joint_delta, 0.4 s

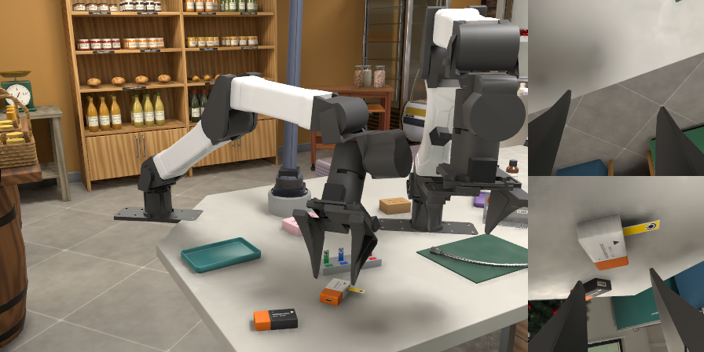R joints 59 59 38 71 127 72, 393 124 41, 61 -16 -78, 29 96 3, 57. L joints 0 22 75 81 90 3, 397 297 133, 4 0 -100, -5 100 -1, 75. Camera 1107 150 397, -95 -18 -27, -18 98 -2

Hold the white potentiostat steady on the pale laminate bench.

R487512525473498496487
